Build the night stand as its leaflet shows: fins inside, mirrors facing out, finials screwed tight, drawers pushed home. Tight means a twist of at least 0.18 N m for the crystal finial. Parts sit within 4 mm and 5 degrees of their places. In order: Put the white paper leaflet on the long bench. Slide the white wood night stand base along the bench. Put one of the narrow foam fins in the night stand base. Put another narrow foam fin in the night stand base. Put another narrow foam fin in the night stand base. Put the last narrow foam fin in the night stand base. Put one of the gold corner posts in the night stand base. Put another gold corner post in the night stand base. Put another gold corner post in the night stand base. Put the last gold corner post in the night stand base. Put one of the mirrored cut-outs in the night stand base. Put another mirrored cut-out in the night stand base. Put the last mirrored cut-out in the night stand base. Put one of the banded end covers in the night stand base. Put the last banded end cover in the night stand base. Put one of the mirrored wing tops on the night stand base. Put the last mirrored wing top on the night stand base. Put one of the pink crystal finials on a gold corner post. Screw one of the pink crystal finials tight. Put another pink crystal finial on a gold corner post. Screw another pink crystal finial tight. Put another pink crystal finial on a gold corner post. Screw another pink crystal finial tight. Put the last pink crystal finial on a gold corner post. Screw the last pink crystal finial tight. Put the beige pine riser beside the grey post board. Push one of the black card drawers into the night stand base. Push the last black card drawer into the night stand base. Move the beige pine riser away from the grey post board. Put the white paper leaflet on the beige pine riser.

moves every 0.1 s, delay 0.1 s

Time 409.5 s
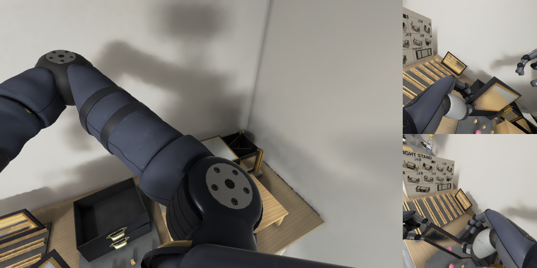C537 R405593269500600500422500562028t515525624i524568626m506568625r490540566l479540560e440530331 L393628249556526578582495443003t515462624i524444625m507444625r490457556l478459551e431602133 E419537

B500500423
R501499501 B500500421
B500500419
B500500417
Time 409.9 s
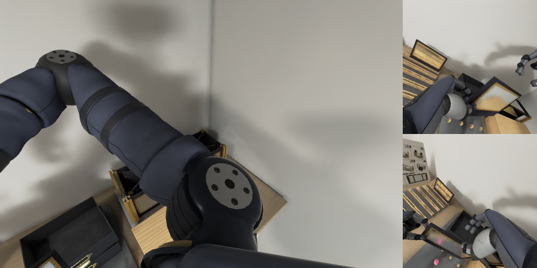C537 R405593269500600500422500562028t515525624i524568626m506568625r490540566l479540560e441530331 L393628249556526578582495443003t515462624i524444625m507444625r490457556l478459551e431602133 E419537

B500500416
B500500415
B500500414
B500500413
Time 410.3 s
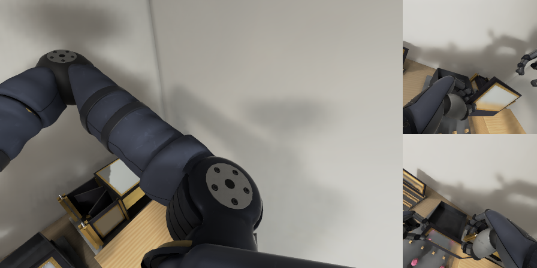C537 R405593269500600500422500562028t515525624i524568626m506568625r490540566l479540560e437530329 L393628249556526578582495443003t515462624i524444625m507444625r490457556l478459551e434602130 E419537

B500500412
B500500411
B500500411
B500500411
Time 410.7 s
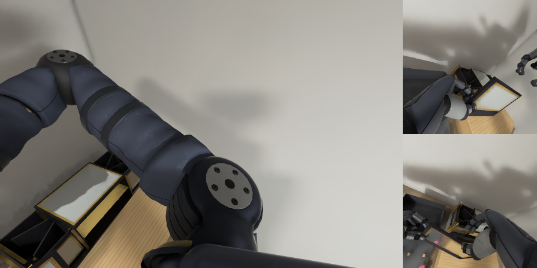C537 R405593269500600500422500562028t515525624i524568626m506568625r490540566l479540560e437530329 L393628249556526578582495443003t515462624i524444625m507444625r490457556l478459551e435602130 E419537

B500500411
B500500411
B500500411
B500500412
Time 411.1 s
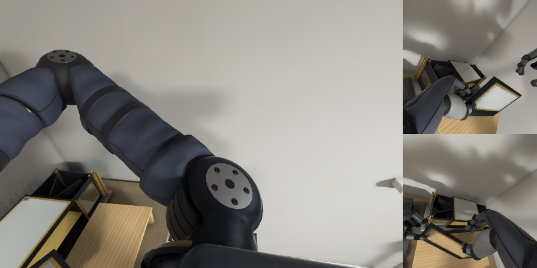C537 R405593269500600500422500562028t515525624i524568626m506568625r490540566l479540560e441530331 L393628249556526578582495443003t515462624i524444625m507444625r490457556l478459551e431602133 E419537

B500500413
B500500414
B500500415
B500500417
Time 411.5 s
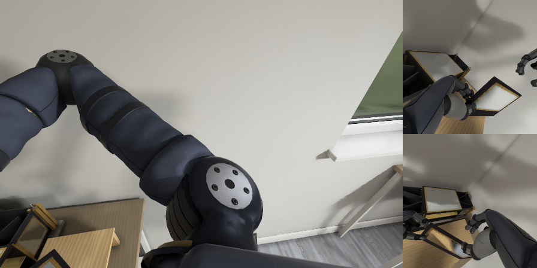C537 R405593269500600500422500562028t515525624i524568626m506568625r490540566l479540560e441530331 L393628249556526578582495443003t515462624i524444625m507444625r490457556l478459551e431602133 E419537

B500500418
B500500420
B500500422
B500500425
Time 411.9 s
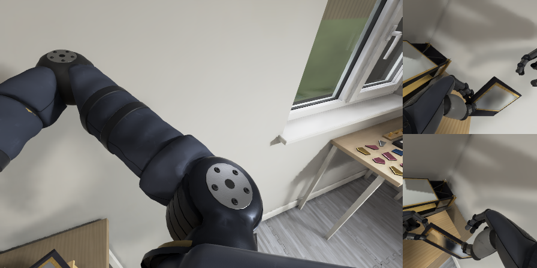C537 R405593269500600500422500562028t515525624i524568626m506568625r490540566l479540560e438530329 L393628249556526578582495443003t515462624i524444625m507444625r490457556l478459551e434602130 E419537

B500500427
B500500429
R500500499 B500500431
B500500434
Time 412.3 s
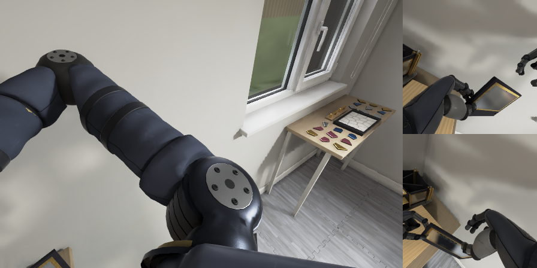C537 R405593269500600500422500562028t515525624i524568626m506568625r490540566l479540560e440530331 L393628249556526578582495443003t515462624i524444625m507444625r490457556l478459551e431602133 E419537

B500500438
B500500441
B500500444
B500500446
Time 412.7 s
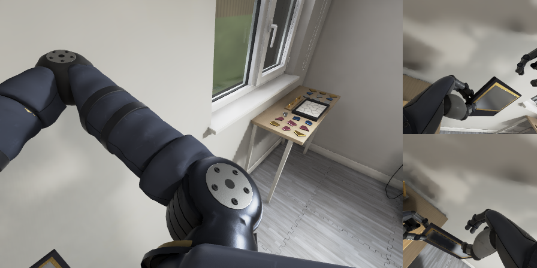C537 R405593269500600500422500562028t515525624i524568626m506568625r490540566l479540560e440530331 L393628249556526578582495443003t515462624i524444625m507444625r490457556l478459551e431602133 E419537

B500500450
B500500454
L500500499 B500500458
B500500461
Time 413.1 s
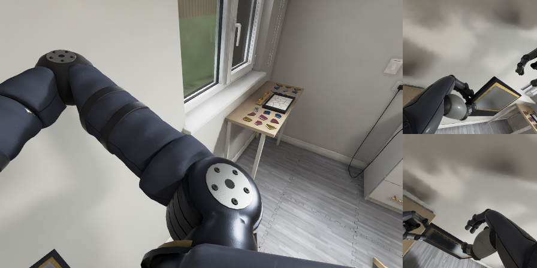C537 R405593269500600500422500562028t515525624i524568626m506568625r490540566l479540560e440530331 L393628249556527578582495443003t515462624i524444625m507444625r490457556l478459551e431602133 E419537

B500500464
B500500468
R500500499 Lt500489497i499506498m499505498 B500500473
B500500477
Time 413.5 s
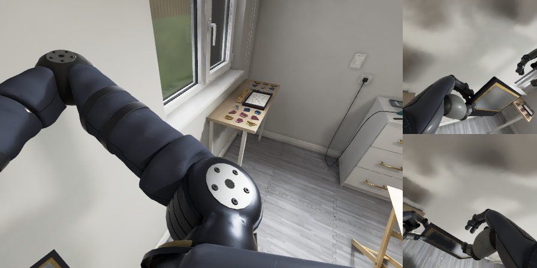C537 R405593269500600500422500562028t515525624i524568626m506568625r490540566l479540560e440530331 L393628248556527578582495443003t515462624i524444625m507444625r490457556l478459551e431602133 E419537

L500500499 B500500481
B500500484
L500500499 B500500489
B500500493
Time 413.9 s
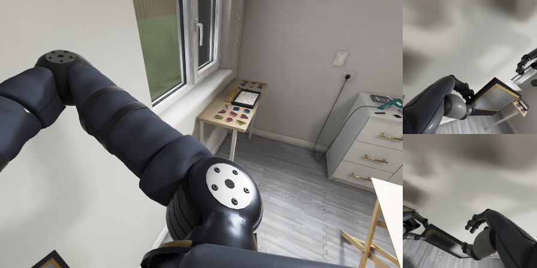C537 R405593269500600500422500562028t515525624i524568626m506568625r490540566l479540560e440530331 L393628248556526578582495443003t515463625i524444625m506444625r490457556l478459551e431603133 E419537

hold
hold
hold
E505501
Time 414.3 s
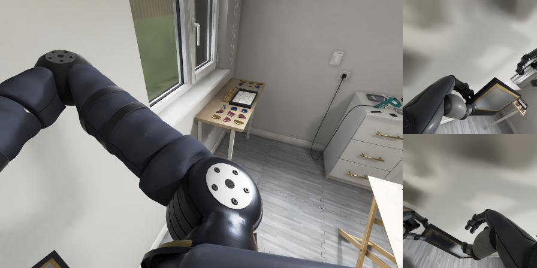C537 R405593269500600500422500562028t515525624i524568626m506568625r490540566l479540560e440530331 L393628248556526578582495443003t515463625i524444625m506444625r490457556l478459551e431603133 E419537

E520502
E546503
E575504
E605506
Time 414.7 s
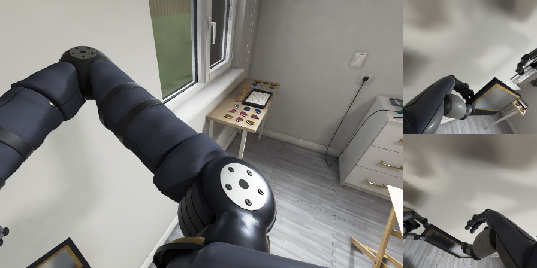C537 R412593283500600500433500574028t515525624i524568626m506568625r490540566l479540560e457530339 L397628265568526569572495431003t515463625i524444625m506444625r490457556l478459551e417602144 E428538

E630507
E649508
E662509
E667509
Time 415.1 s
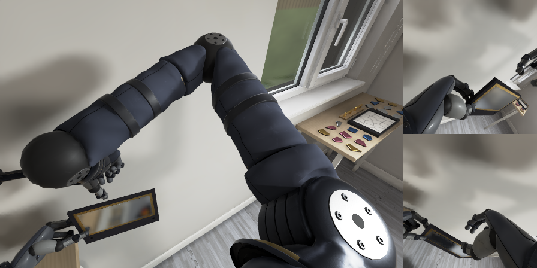C539 R458592323500600500486500599028t515525624i524568626m506568625r490540566l479540560e526529344 L435627317595526519521495402003t515463625i524444625m506444625r490457556l478459551e384602206 E462540

E665509
E656509
E640508
E617507
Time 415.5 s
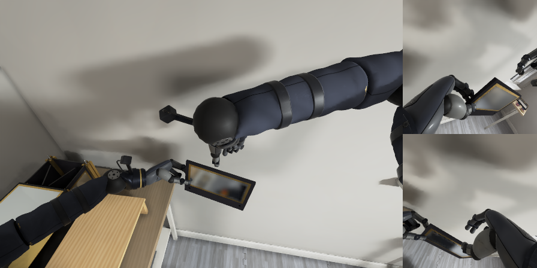C542 R527591329500600500552500585028t515525624i524568626m506568625r490540566l479540560e594528302 L506626338585526454454495411003t515463625i524444625m506444625r490457556l478459551e396601285 E501542

E589505
E557503
hold
hold
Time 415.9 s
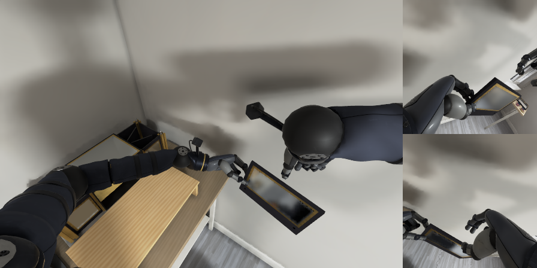C542 R556591316500600500576500565028t515525624i524568626m506568625r490540566l479540560e611528270 L539626331567526431429495430003t515463625i524444625m506444625r490457556l478459551e418600315 E519543

hold
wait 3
L500499499500501500500
L497497495499504501500
L494494490497508503500
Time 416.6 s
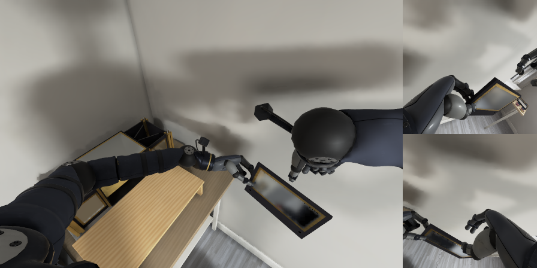C543 R558591315500600500577500564028t515525624i524568626m506568625r490540566l479540560e612528268 L540626330565527429427495432003t515463625i524444625m506444625r490457556l478459551e419600316 E520543

L489492483494516506500
L483490478493523509500
L473491479492529513500
L464493481492534516500e515476519
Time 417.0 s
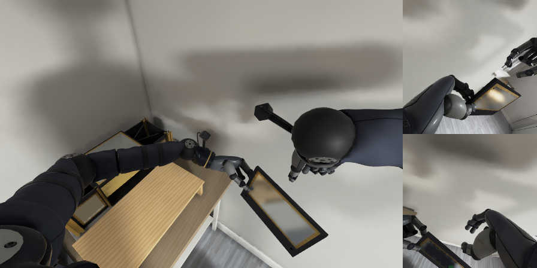C543 R558591315500600500577500564028t515525624i524568626m506568625r490540566l479540560e612528268 L533622322541525413413481454003t515463625i524444625m506444625r490457556l478459551e421593321 E520543

L455494487494536517500t501488496i498506498e518476519
L449495494496536518500e519478517
L444497501498536518500e519480514
L442497507500535517500e520481513
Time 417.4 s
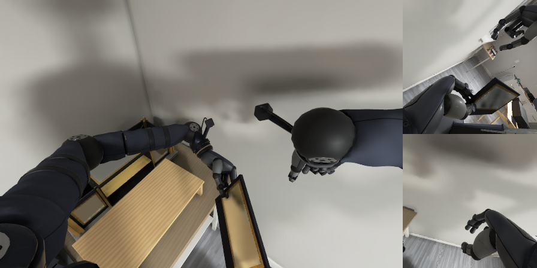C543 R558591315500600500577500564028t515525624i524568626m506568625r490540566l479540560e612528268 L511620317487521403410456502003t515462625i524444625m506444625r490457556l478459551e428584328 E520543

L442498514502533516500e518482511
L443500520504532515500e517478511
L445501525506531514500e518468513
L447501528507531514500e517462511
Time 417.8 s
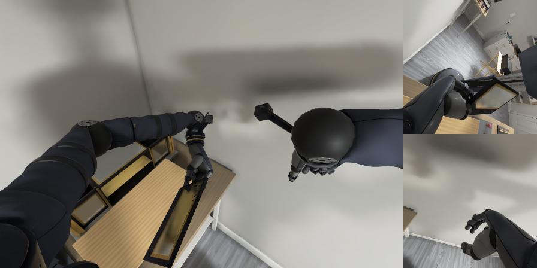C543 R558591315500600500577500564028t515525624i524568626m506568625r490540566l479540560e612528268 L485620324441516421433437538003t515462625i524444625m506444625r490457556l478459551e434574333 E520543

L449501532509530513500e519460510
L451501536510530511500e518462507
L453501541511530510500e515470504
L456503544512530509500e510480502
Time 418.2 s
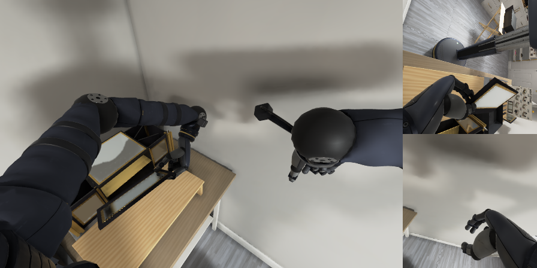C543 R558591315500600500577500564028t515525624i524568626m506568625r490540566l479540560e612528268 L462620340411511455465421550003t515462625i524444625m506444625r490457556l478459551e441559336 E520543

L461504547513531508500
L466505551514533507500
L473506554516534505500
L480508556517535503500
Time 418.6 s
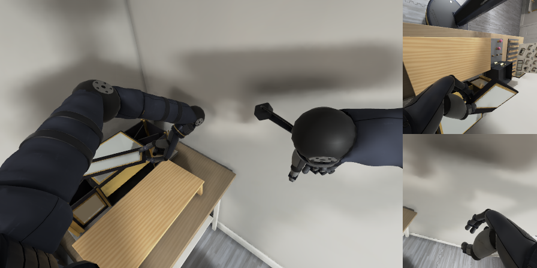C543 R558591315500600500577500564028t515525624i524568626m506568625r490540566l479540560e612528268 L446621362400504500496409542003t515462625i524444625m506444625r490457556l478459551e442554336 E520543

L491510557518536501500e492500500
Re500499500 L501512557518537499500e483512498
L511516554517537496500e480521497
L518520549516535495500e483522496
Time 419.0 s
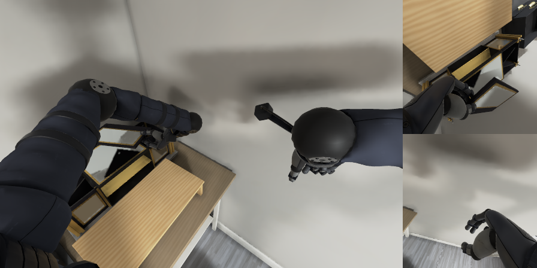C543 R558591315500600500577500564028t515525624i524568626m506568625r490540566l479540560e612528268 L443626388413497549512402514003t515462625i524444625m506444625r490457556l478459551e437559335 E520543

L521524539513529495500e490524496
L520527528509522495500e497524497
L512527515505513497500e503519498
L505524505
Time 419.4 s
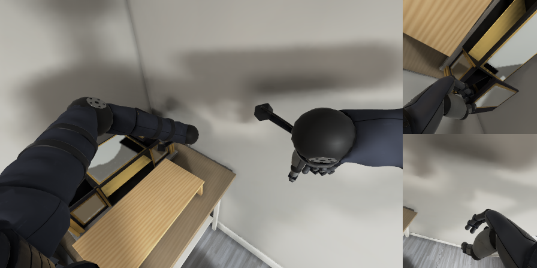C543 R558591315500600500577500564028t515525624i524568626m506568625r490540566l479540560e612528268 L451634403433492574507400495003t515463625i524444625m506444625r490457556l478459551e436566334 E520543

L501515501
L500505500
hold
hold
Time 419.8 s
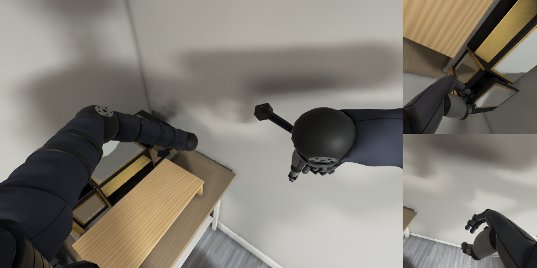C543 R558591315500600500577500564028t515525624i524568626m506568625r490540566l479540560e612528268 L453641404437491577505400493003t515463625i524444625m506444625r490457556l478459551e437570334 E520543

L503501500498500500500
L505502501497500499500
L506503501497500499500
L504504501497499499500
